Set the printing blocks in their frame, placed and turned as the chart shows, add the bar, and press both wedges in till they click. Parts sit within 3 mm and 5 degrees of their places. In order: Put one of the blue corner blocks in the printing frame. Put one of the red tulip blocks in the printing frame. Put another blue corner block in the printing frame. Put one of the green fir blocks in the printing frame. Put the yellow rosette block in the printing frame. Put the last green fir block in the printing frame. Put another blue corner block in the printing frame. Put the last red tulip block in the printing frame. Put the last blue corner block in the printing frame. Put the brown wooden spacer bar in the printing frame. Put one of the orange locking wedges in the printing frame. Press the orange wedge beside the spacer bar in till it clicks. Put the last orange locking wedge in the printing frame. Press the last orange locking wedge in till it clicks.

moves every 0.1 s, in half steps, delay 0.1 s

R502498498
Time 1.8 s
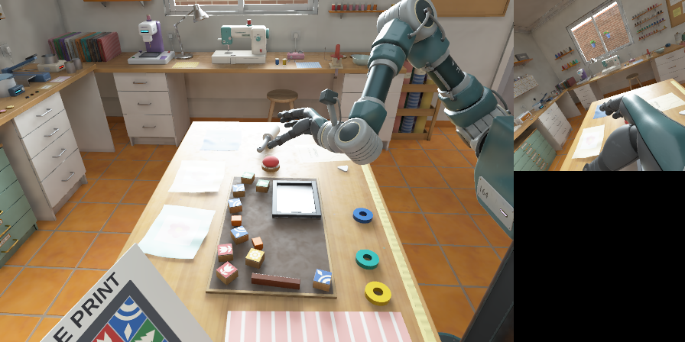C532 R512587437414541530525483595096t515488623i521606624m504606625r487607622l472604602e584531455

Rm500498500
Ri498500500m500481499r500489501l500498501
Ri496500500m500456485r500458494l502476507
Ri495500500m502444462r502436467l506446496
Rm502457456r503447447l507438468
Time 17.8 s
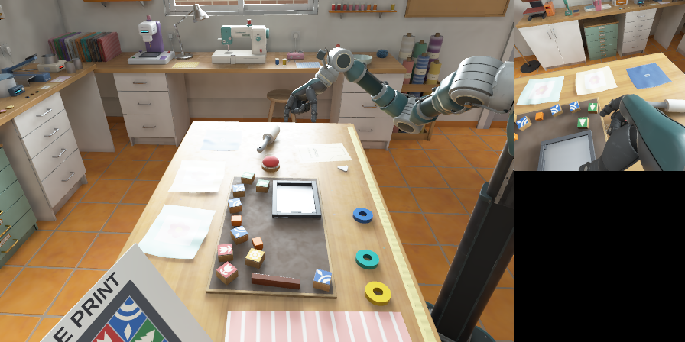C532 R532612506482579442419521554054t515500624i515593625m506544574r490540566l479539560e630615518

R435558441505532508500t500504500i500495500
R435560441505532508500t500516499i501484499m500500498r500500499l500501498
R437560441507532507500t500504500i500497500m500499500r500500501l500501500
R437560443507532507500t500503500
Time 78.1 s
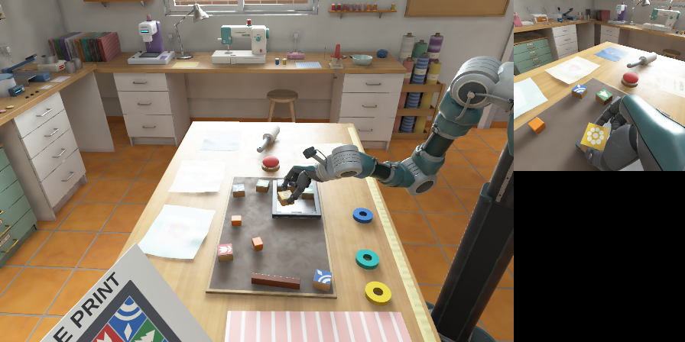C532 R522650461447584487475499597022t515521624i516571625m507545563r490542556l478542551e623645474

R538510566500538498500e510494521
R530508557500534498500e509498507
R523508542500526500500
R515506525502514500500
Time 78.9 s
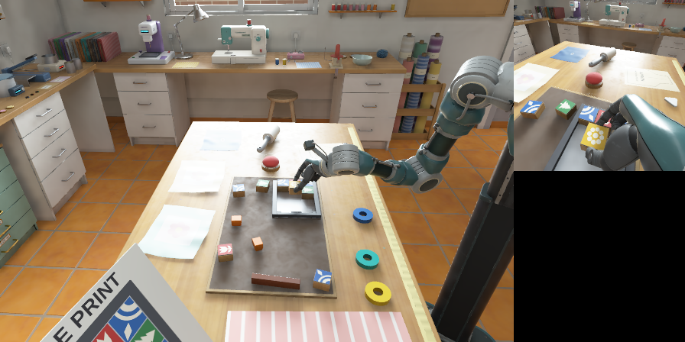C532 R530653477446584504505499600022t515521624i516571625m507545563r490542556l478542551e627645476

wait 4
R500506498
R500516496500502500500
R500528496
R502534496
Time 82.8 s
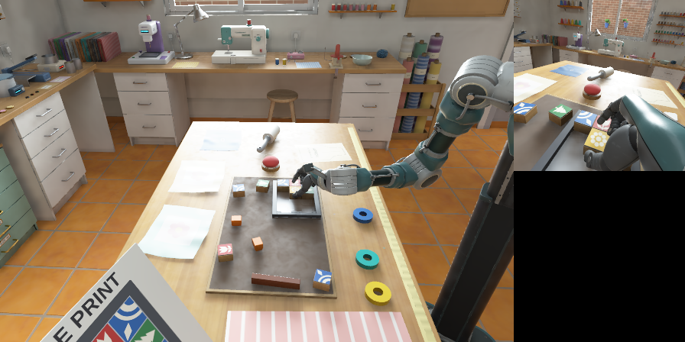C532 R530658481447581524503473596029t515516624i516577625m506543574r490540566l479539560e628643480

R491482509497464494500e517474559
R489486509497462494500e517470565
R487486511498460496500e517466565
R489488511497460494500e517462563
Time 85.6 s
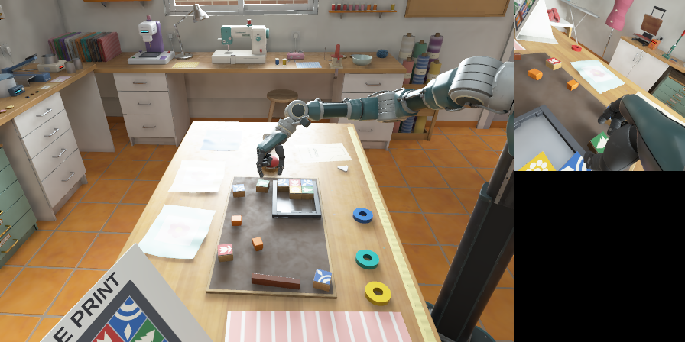C532 R509651491504595469408491463032t515515624i515579625m506543574r490540566l479539560e611607521

R486500502508462499500
R486502502508462501500
R488504503508462501500
R488504503506462501500
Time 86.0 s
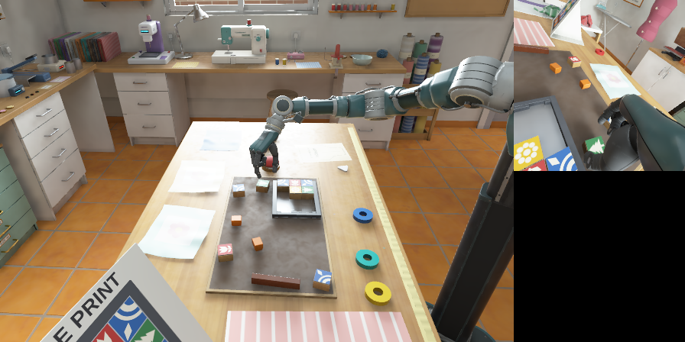C532 R506652493512596476422494438032t515515624i515579625m506543574r490540566l479539560e599604519

R488504503506462501500
R488504501506462501500
R488504501508462503500
R488504503508460503500
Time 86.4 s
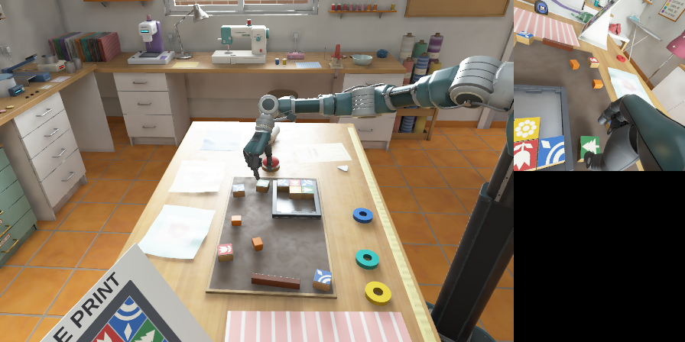C532 R504653494516597483439496421032t515515624i515579625m506543574r490540566l479539560e588600514

R490504503506462503500
R490502503504464504500
R494502503504472504500
R498498502504480502500
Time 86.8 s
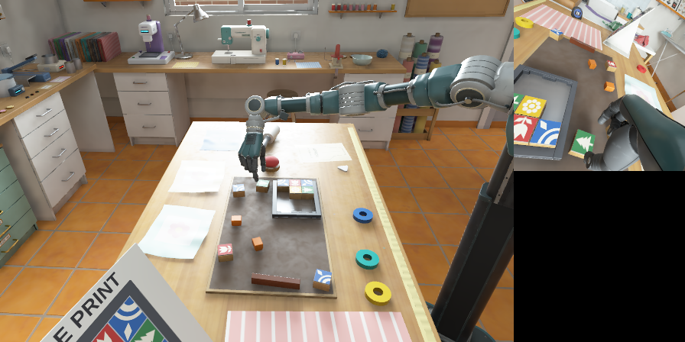C532 R501655495518598493467499406032t515515624i515579625m506543574r490540566l479539560e576594507

hold
hold
hold
hold
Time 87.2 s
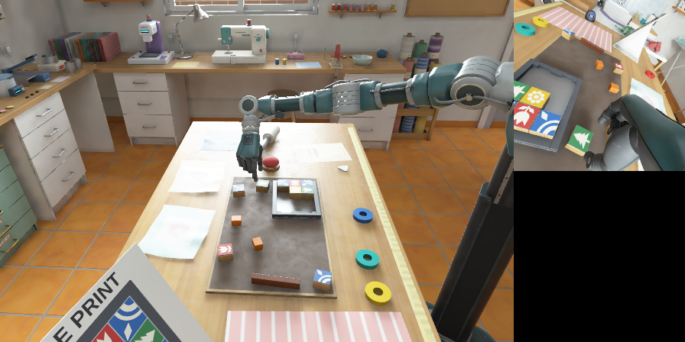C532 R499655496517598496476500403032t515515624i515579625m506543574r490540566l479539560e571592503

hold
R506498497
R508502497
R514506496500500502500
R520516496
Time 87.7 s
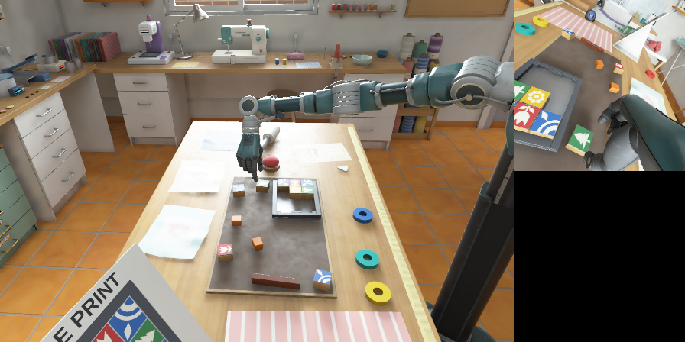C532 R500655495517598496476500403032t515515624i515579625m506543574r490540566l479539560e571592503

R524526495500498502500
R522532496
R516530496
R510522497t500505500i500495500
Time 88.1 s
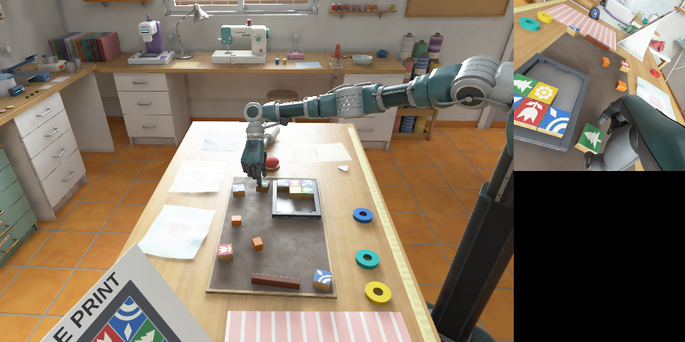C532 R503661495517599496477500403032t515515624i515579625m506543574r490540566l479539560e575596505

R508516497
Rt500505500i500495500
Rt500504500i500495500
R506498499t500504500i500495500
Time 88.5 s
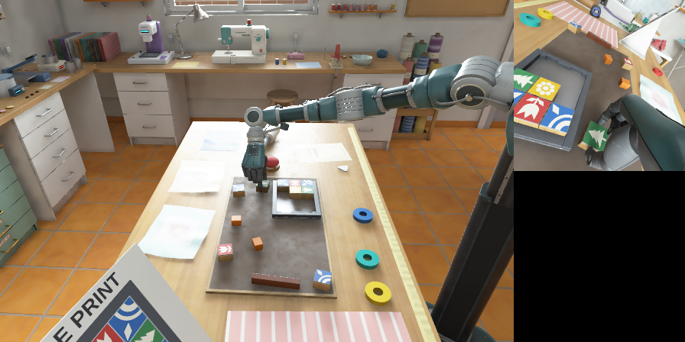C532 R503664495517599496476500403025t515519624i515574625m506543574r490540566l479539560e575598504

Ri500495500
Rt500502500
Rt500507499i501491498m500500498r500500498l500500498
Rt501513498i502486497m500500497r500500497
R510496497t501514497i502486496m500500497l501500497
R510496497t501516497i502485497m500500497r500500497l501501497
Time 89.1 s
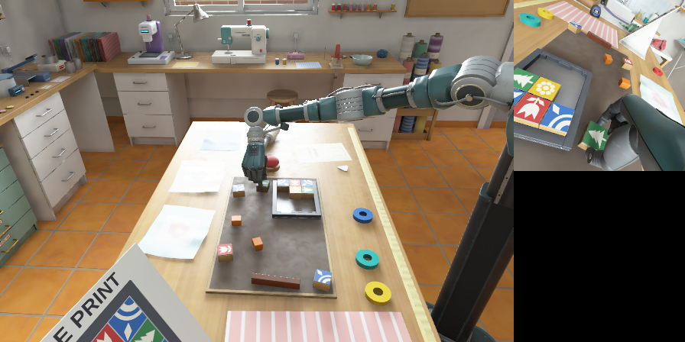C532 R503664495517599496476500403022t515521624i515571625m506543572r490540564l479539558e575598504

Rm500500497r500500497
Rm500500497l500500498
Rm500500497r499500497l500500498
hold
R506486497m500500497r500501497l500501498
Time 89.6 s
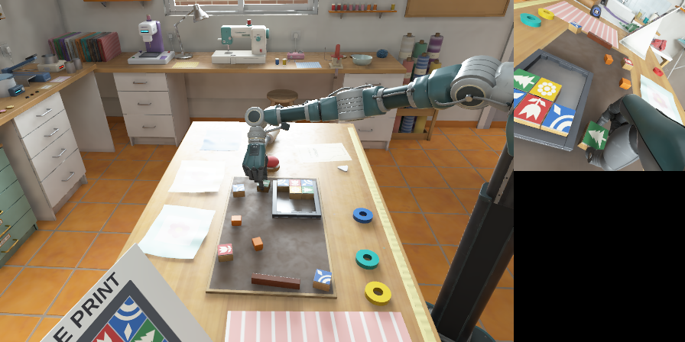C532 R504664495517599496476500403021t515521625i515571626m506543568r490540560l479540555e576598505

R506474497e499484508
R506460497500504500500
R506454497500508500500m500501498r499501498l500501498
R509462493498518500500
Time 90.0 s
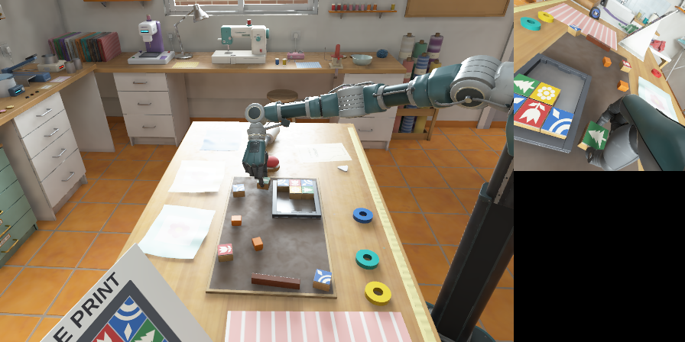C532 R504661495517599496476500403021t515521625i515571626m506543565r490541558l479541553e577596507

R511476491498528500500
R513486491500536500500m500501499r500502499
R511488493500538500500
R511490493500540500500
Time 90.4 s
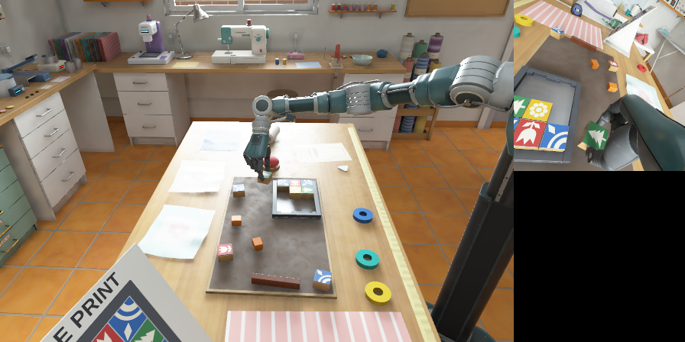C532 R505654493515599493458500409022t515521625i515571626m506545563r490542556l478542551e585597514

R509492491500540500500
R511492489500540500500e540508520
R511490491498540500500e538506518
R511492491498538500500e538504516
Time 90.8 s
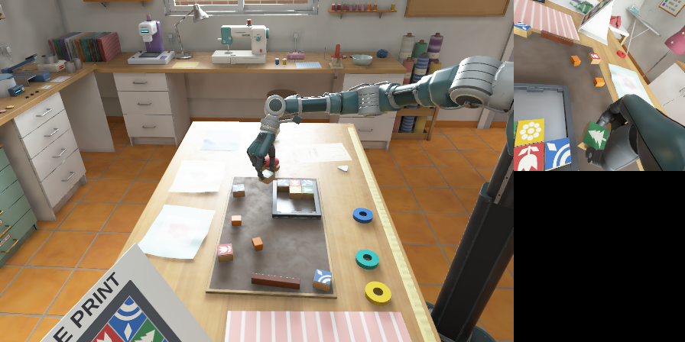C532 R507652492513599489434500425022t515521625i515571626m506545563r490543556l478542551e596600519

R509492491500538500500e536506512
R509494489500540500500e534522502
R511496489500540500500t502515496e534528496
R511498489500540500500
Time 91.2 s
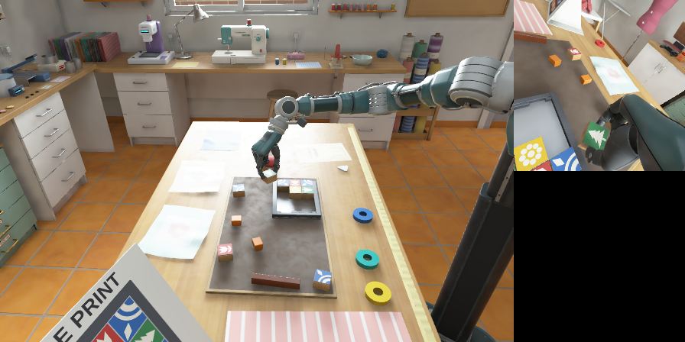C532 R508651490509599486415500447022t515521625i515571626m506545563r490543556l478542551e604602522

R509500491500538500500
R509500491500538500500
R511500489500540500500
R511498489500540500500
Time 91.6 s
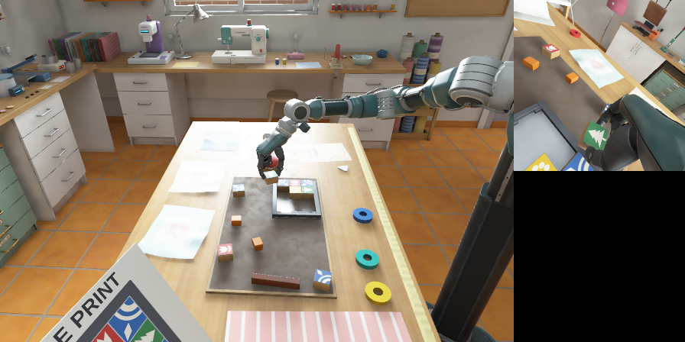C532 R510651489505599484404500473022t516522624i515571626m506545563r490543556l478542551e611605522

R511498489500540500500
R509500489500540500500
R509500489500540500500
R509498489500538500500
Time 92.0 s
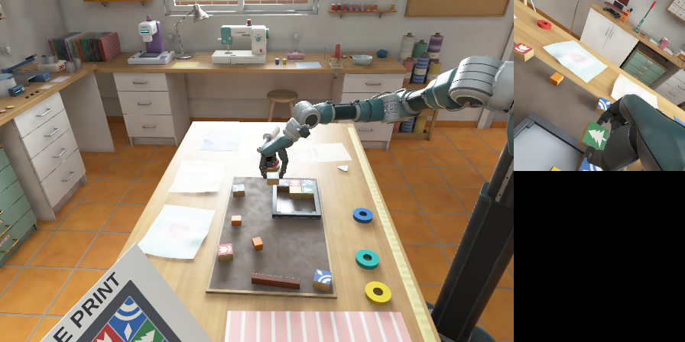C532 R512651487500599483400500502022t516522624i515571626m506545563r490543556l478542551e615609521

R511500489500538500500
R509500489500540500500
R509500489500540500500
R509498489500540498500
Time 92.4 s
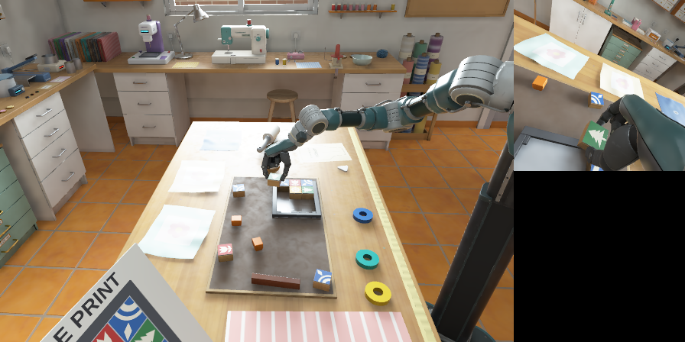C532 R513651485494599484405500531022t516522624i515571626m506545563r490543556l478542551e616615517

R509498489500538498500
R509500489500538500500e482520480
R511500489502540500500e479518478
R511498489502540500500e477518474
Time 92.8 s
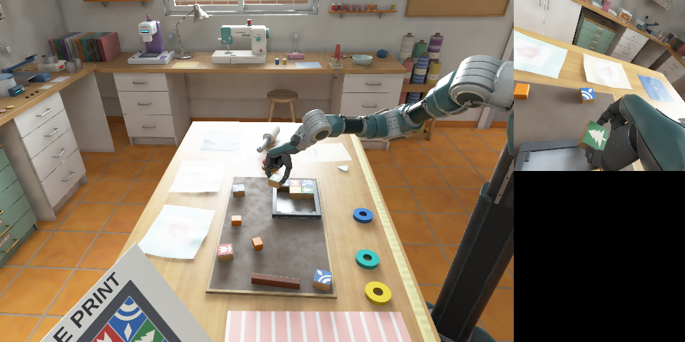C532 R514651483491598485415500553022t516522624i515571626m506545563r490543556l478542551e614620512

R509498487500538500500e475518473
R509502487500538498500
R509502489500540498500
R509502491500540500500
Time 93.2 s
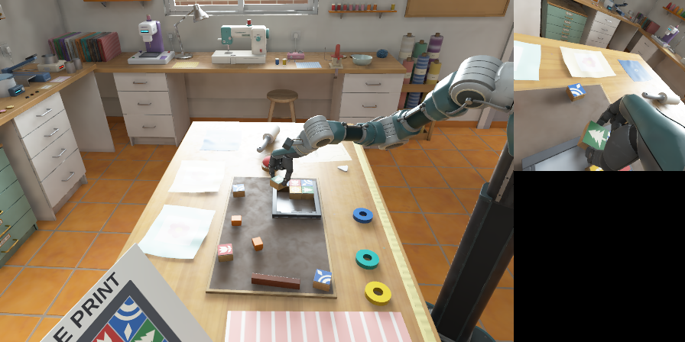C532 R516651481487599489437500578022t516522624i515571626m506545563r490543556l478542551e609624506

R509502489500538500500
R511502489500538500500
R509504489500540498500
R509504489500540498500e470510465
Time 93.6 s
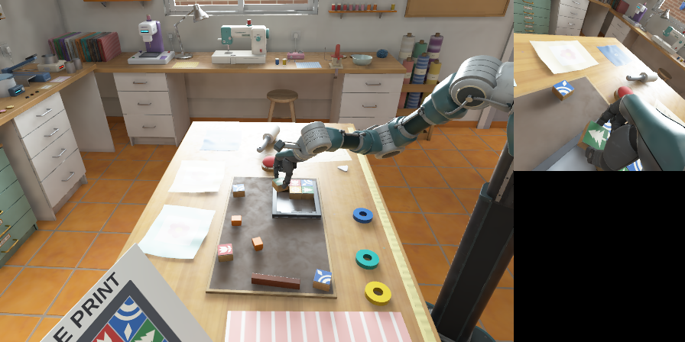C532 R518652479484598493462500592022t516522624i515571626m506545563r490543556l478542551e604628499

R505500491500538502500e475518454
R494492497499530508500e497560382
R504498496500522502500e516588295
R517508488501518494500e512560314
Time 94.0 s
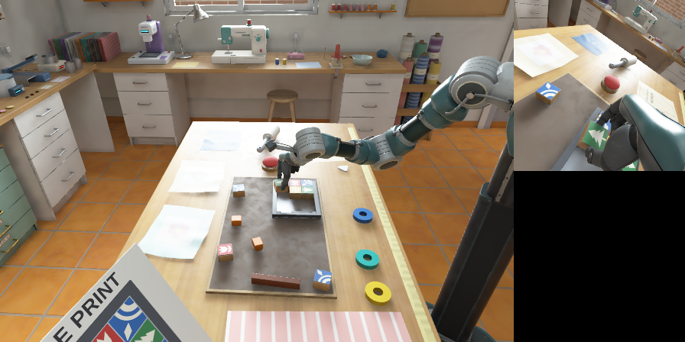C532 R518652478482598497485500599022t516522624i515571626m506545563r490543556l478542551e601635485

R517510488503518494500e498520394
R508504499504516498500e491502451
R506502501500516500500e490500465
R504500500500512500500
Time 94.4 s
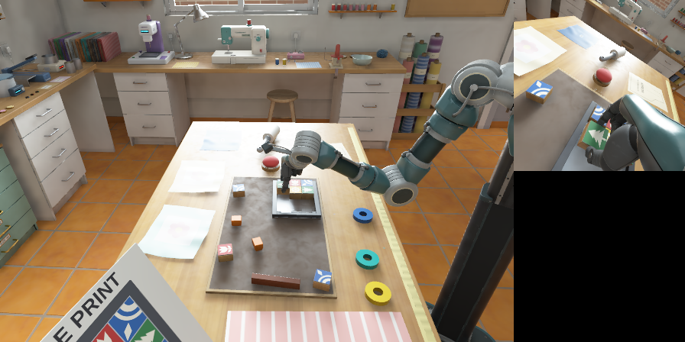C532 R520653476484599500500500600022t516522624i515571626m506545563r490543556l478542551e602643458

R504498498
hold
hold
hold
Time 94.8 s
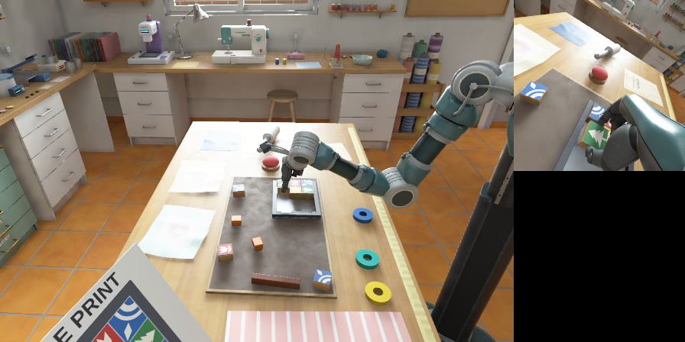C532 R520653476484599501506500600022t516522624i515571626m506545563r490543556l478542551e601643455

hold
R502498500
R500500502
hold
R500498500
hold
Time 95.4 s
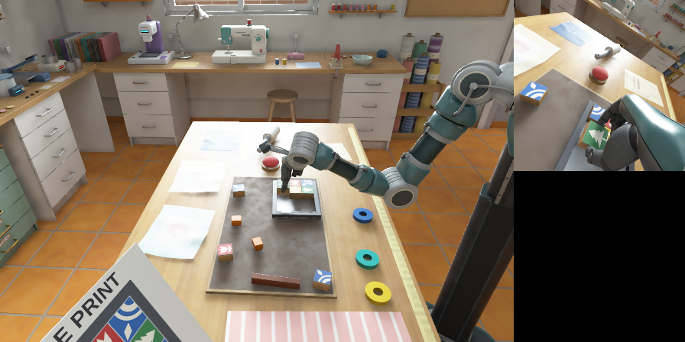C532 R520653476484599501506500600022t516522624i515571626m506545563r490543556l478542551e601643455

R502498500
R502502502
R502508502e503502490
R502516500e508502481
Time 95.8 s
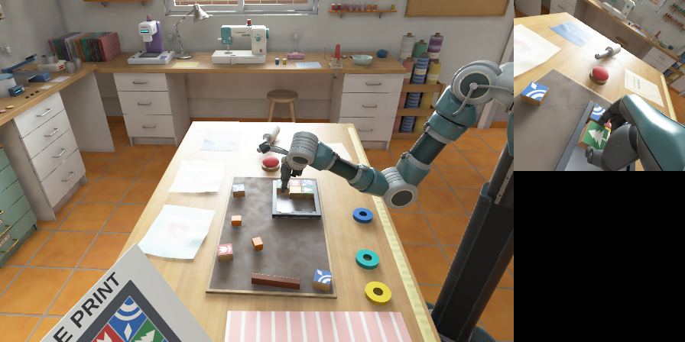C532 R520654476484599501506500600022t516522624i515571626m506545563r490543556l478542551e601643455

R504520500e512504479
R508520501e512506483
R510516501e511506489
R508510499
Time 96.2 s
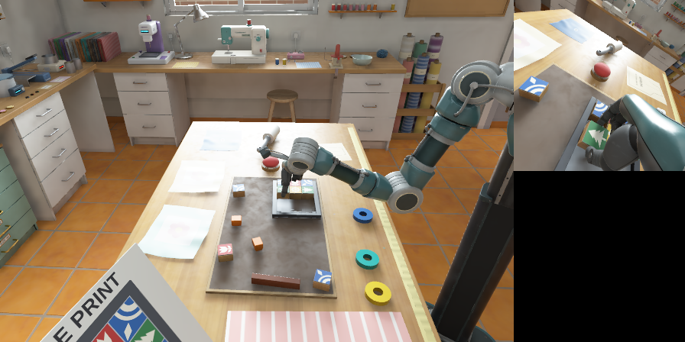C532 R520657476484599501506500600022t516522624i515571626m506545563r490543556l478542551e603644451

R506512499
R504516500t501509499i501490498
R502516502t500502500i500498500
R502512502t500499500i500501500
